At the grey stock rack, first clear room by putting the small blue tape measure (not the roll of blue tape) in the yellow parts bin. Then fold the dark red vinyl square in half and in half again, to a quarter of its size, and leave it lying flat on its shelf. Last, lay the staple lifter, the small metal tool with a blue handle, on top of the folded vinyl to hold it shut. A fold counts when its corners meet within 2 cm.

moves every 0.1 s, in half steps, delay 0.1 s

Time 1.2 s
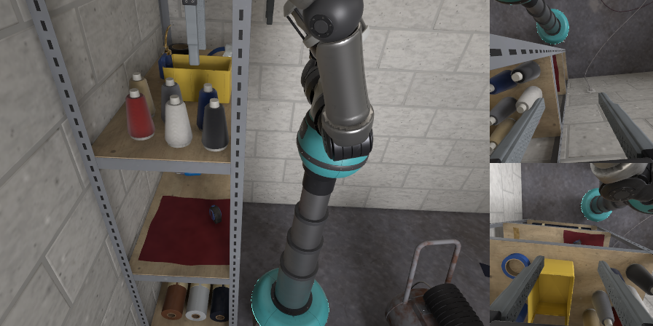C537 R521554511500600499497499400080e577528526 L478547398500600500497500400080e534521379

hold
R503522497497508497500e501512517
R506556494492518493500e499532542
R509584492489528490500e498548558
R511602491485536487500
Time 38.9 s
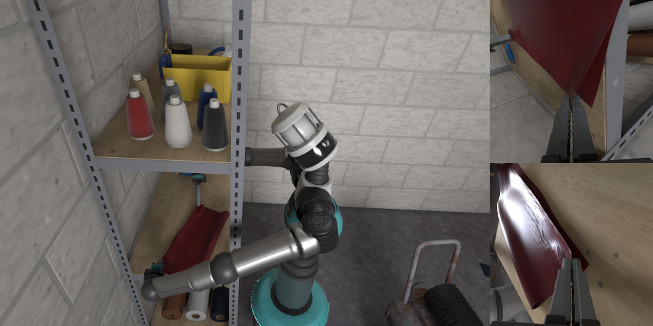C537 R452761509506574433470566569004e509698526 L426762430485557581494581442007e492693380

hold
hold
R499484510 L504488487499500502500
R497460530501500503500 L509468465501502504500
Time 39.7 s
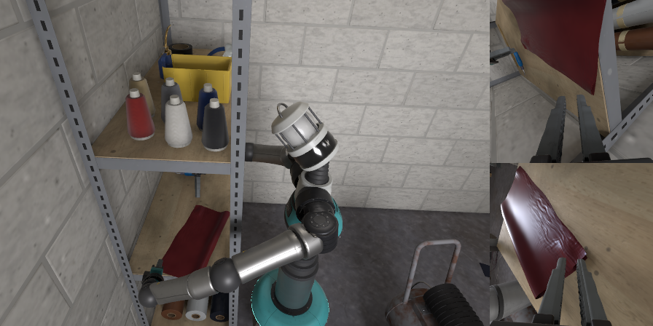C537 R451751515503576435466562571015e512695532 L429752422489554583478580444016e493684368

R490488478522496530500 L533472488511550552500
R490496467526494536540 L534480492512548554500
R489500455529494539540 L533484494513546557500
R491502444535494541540 L533486494513544559500
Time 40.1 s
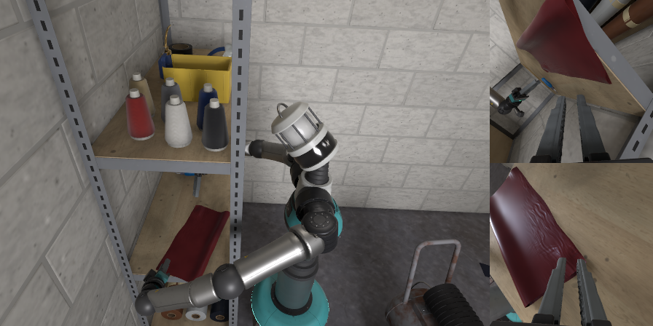C537 R449748511486584448453541578016e525697542 L437745419501546589432566467016e495685365

R492504434538494539540 L536490493513542559500
R496504427535496534540 L536492493513542559500
R504502415533504521537 L536494493512542561500
R510496402527514507500 L537494491512540561500
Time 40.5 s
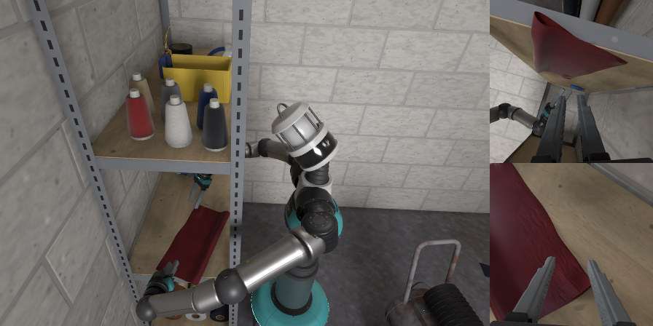C537 R448749498463588472445503583052e532699544 L444743417511539591405530499016e497687363

R519490395520528490500 L539496489512540561500
R528488393510540470500 L539498489512540561540
R534502400504546461500 L539498489512540561540
R536528415500546460500 L540498488513542559540e510486482
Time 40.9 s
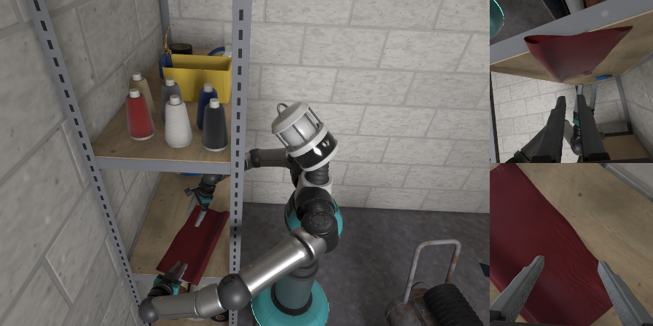C537 R452748475467594492461494592080e517705530 L453742415521539590406484529016e499686358

R527552443500534468500 L539498489515542559539
R512564475500516485500 L539500489515542559500
R506556494 L542502486513544559500
R503532499 L542500486513546557500
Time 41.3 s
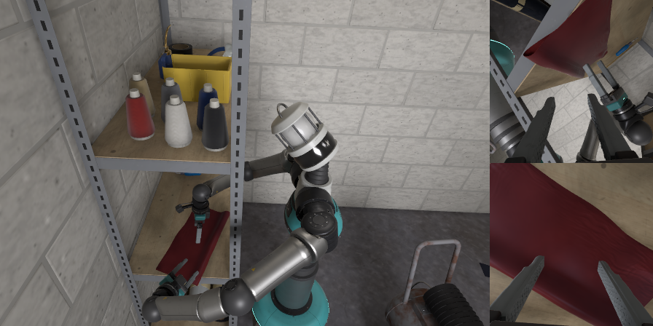C537 R458757462487599498484499599080e510711514 L461742413531541586435443551052e502684354

R499512502 L543500484516546555500
R499504502 L543502484516546554500
L542504486518546550500
R500500500 L538502487517546545500
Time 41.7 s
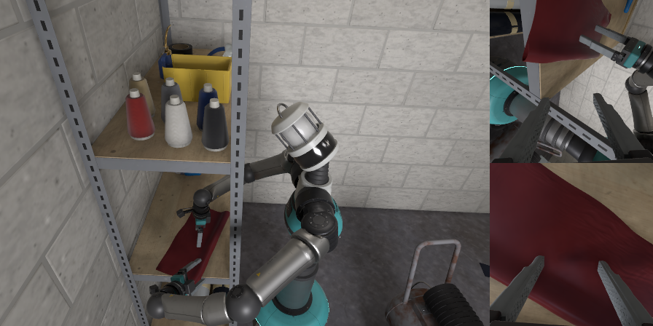C537 R458762462487599498484500599080e511712514 L471742409540548578484419557064e505683349

L534502486515540538500
L529502488513534531500
L520502492508522520500
L508500496504510508500
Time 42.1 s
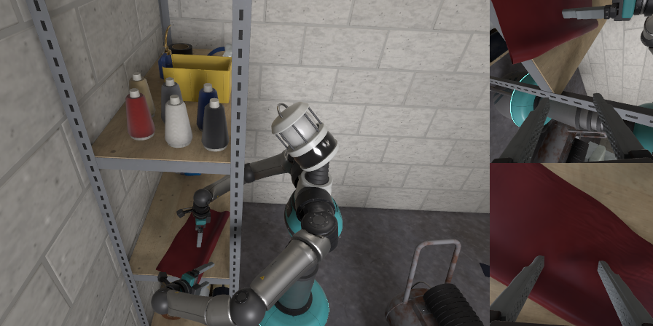C537 R458762462487599498484500599080e511712514 L478742407548552570526415546064e508682346

hold
hold
R500502500
R500506500
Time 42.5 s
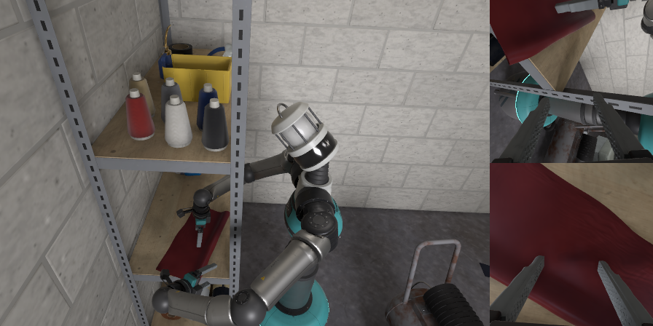C537 R458762462487599498484500599080e511712514 L479742406549553569531415543064e508682346

R500510500
R500512500
R500512500
R500510500
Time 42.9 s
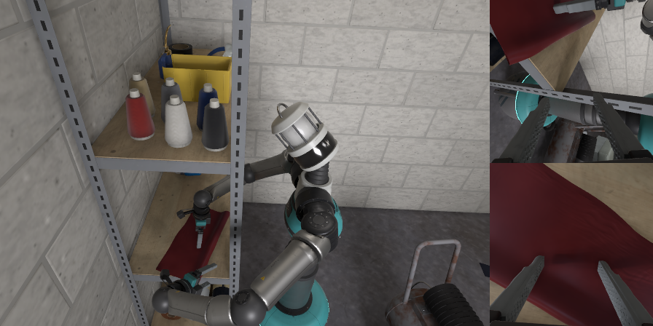C537 R458764462487599498484500599080e511713514 L479742406549553569531415543064e508682346

R500510500
R500500500
hold
hold
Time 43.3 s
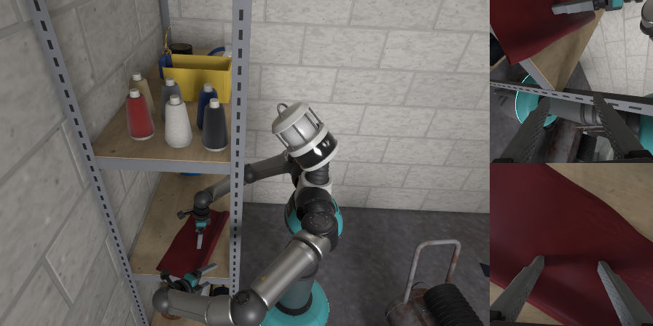C537 R458764462487599497483500599080e511713514 L479742406549553569531415543064e508682346

hold
hold
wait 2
R499502502501492498500
R499504502501478498500
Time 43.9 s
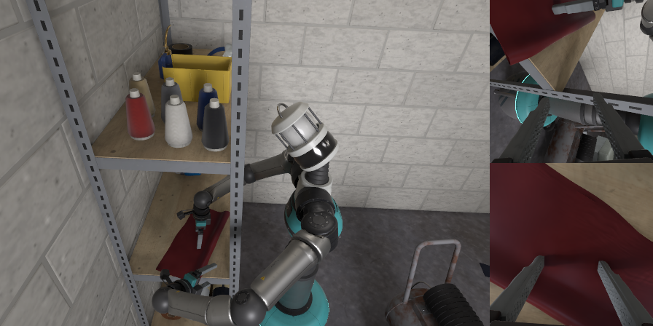C537 R458764462487599498483500599080e511713514 L479742406549553569531415543064e508682346

R499504502500468500500
R501504503500464500500
R502506501501464498500
R502506501501464498500
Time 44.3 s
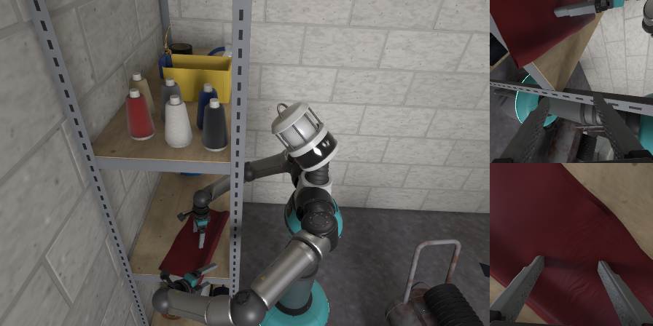C537 R458764462488599494460500592080e511711515 L479742406549553569531415543064e508682346

R502506501503464499500
R502506501503464499500
R503506499501464498500
R503506499501464498500
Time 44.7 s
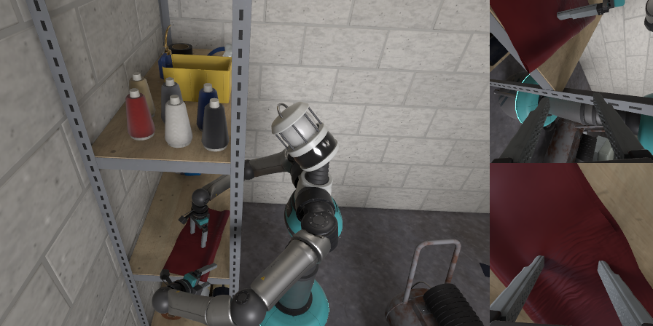C537 R458764462490599492438500578080e510709516 L479742406549553569531415543064e508682346

R503506497503464499500
R502506494502464501500
R502506492500464500500
R504506493501464498500
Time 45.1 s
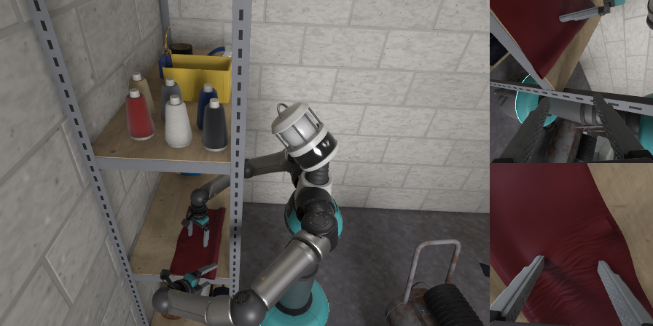C537 R458764460493599490419500559080e509708517 L479742406549553569531415543064e508682346

R505506491503464499500
R504506489502464501500
R504506489500464500500
R504506489500464500500
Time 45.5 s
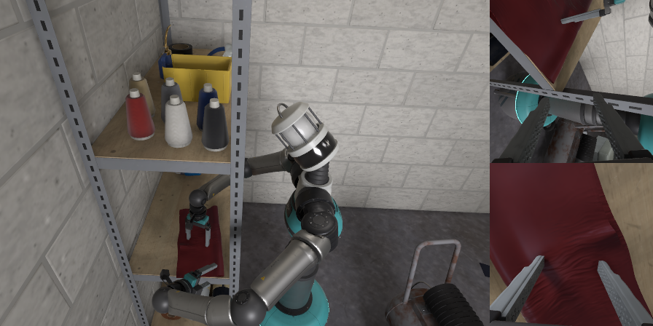C537 R458764458496599489407500536079e507706516 L479742406549553569531415543064e508682346

R504506487500464500500
R504506487501464498500
R506506489501470498500
hold
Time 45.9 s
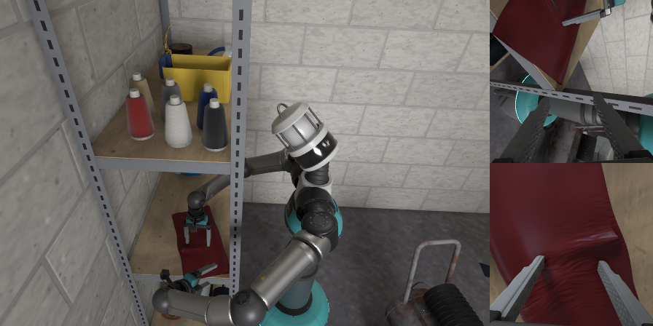C537 R459764456499599488401500511080e505705514 L479742406549553569531415543064e508682346

hold
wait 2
R503506499500498500500
R503508497500490500500
R505508497501482498500
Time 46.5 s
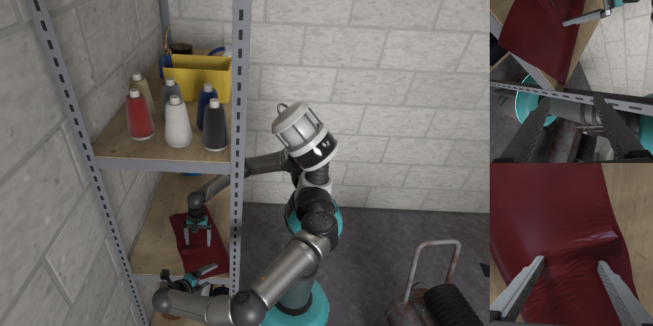C537 R459764455499599489400499506080e505705513 L479742406549553569531415543064e508682346

R507510498501478498500
R507508498500478500500
R509510497501478498500
R507510498501476498500
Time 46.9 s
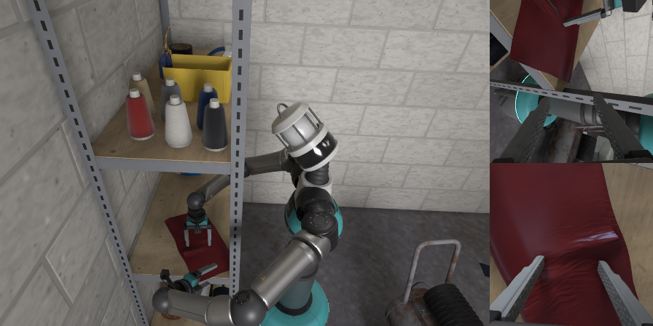C537 R460764455500599489400499491080e504704513 L479742406549553569531415543064e508682346

R508510496501476498500
R508508494501476498500
R509510492503476499500
R510510489503476499500
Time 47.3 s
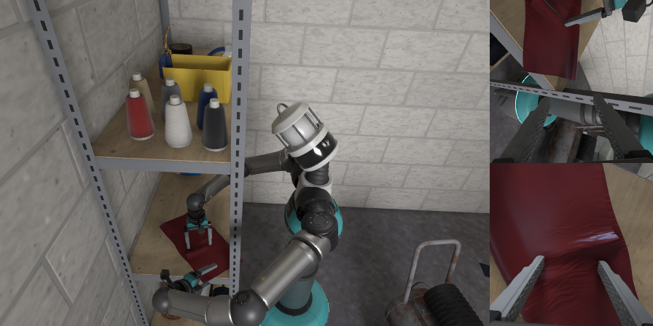C537 R461764454502599490403499474080e503703512 L479742406549553569531415543064e508682346

R510510489501478498500
R509510486499478497500
R509510484501476498500
R509510484501476498500
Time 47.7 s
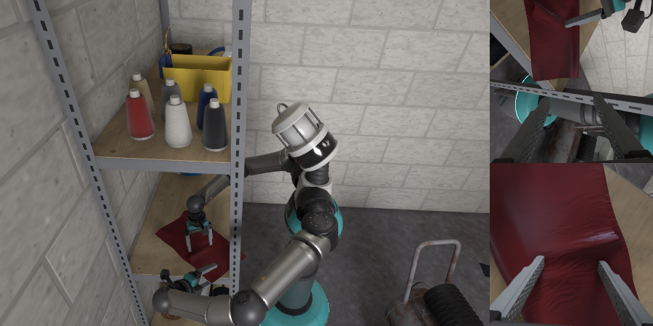C537 R462764451503600491409499458080e502703511 L479742406549553569531415543064e508682346

R509508484501476498500
R507510483501478498500
R506510487501486498500
hold
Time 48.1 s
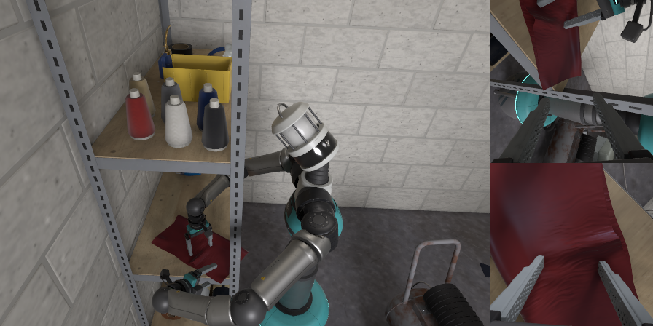C537 R463764448504600493417499445080e501702508 L479742406549553569531415543064e508682346

hold
R502510492
R499510489
R497510489
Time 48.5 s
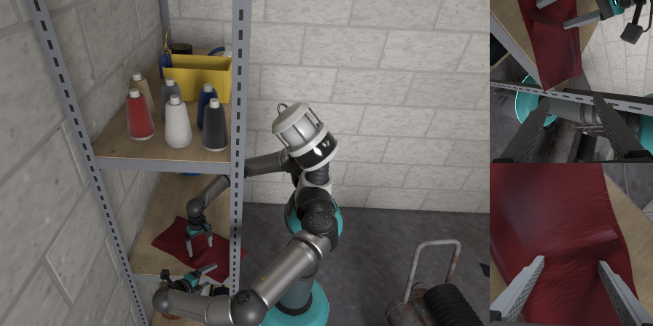C537 R462764448504600493417499444080e501702507 L479742406549553569531415543064e508682346

R497504491 L500502500
R500478494 L499508502
R499450496495502496500 L499514502
R493434489479510493500 L499516502500502500500
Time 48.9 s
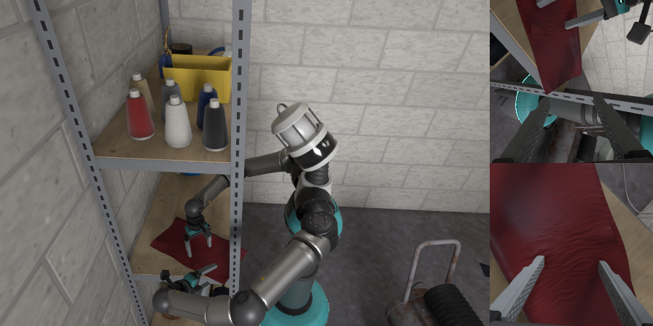C537 R462761446505600492417500444080e500701506 L479743406549553569531415543064e508683346

R490440480463520486500 L499518502
R486458472450528480500 L501520504500502500500
R484476472442530477484 L501522504
R490486474439528480500 L501522504
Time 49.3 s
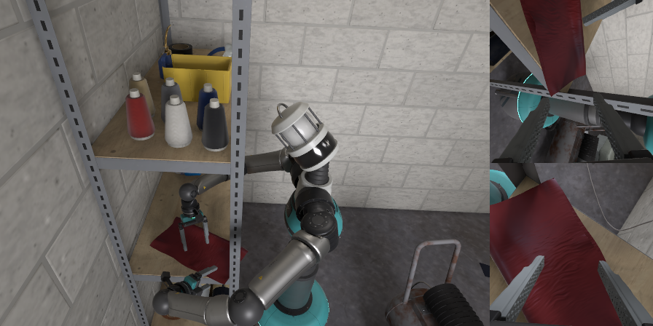C537 R460750441513592462409495458080e501700511 L479747407550553568531415542064e506685348

R495486477438526484500 L501522504500502500500
R503486484435522492500 L501520504
R512486495434522502500 L499520502
R527486507436520515500 L499520502
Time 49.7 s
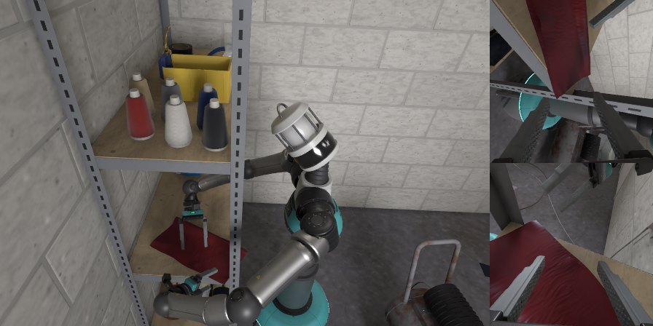C537 R459746438510562422403489479073e510709517 L479752408551553568531415542064e505687350

R537484514439518527500e615568535 L501520504499502502500
R546484519447516535500e621562522 L501518504
R553486523456518540500e624552513 L499516502500502500500
R558488527466518546500 L499516502
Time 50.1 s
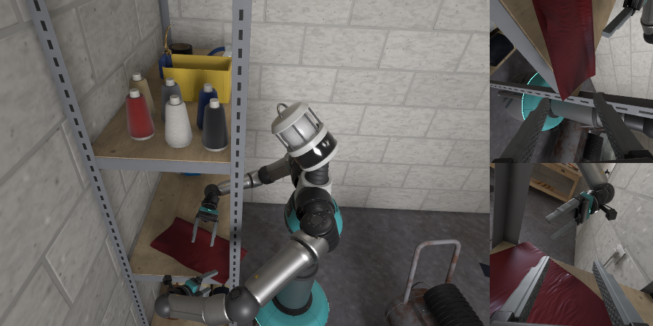C537 R467743442488523403407465503064e534723525 L479756408552553567532415542064e504690352

R563490527476516549500 L501514503
R572490525485518552500 L502510501
R581494524497518554500
R588500522516518554500 L500502500
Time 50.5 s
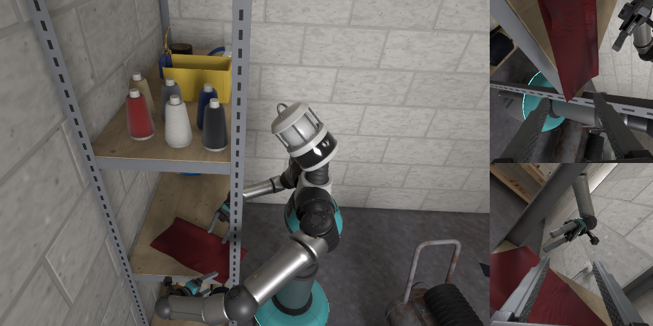C537 R481740449469500405428435523064e561730525 L480759409552553567532415542064e504691354

R589504516533518553500
R587510509548514547500
R580516505554512541500
R570520504555508532500e579440517
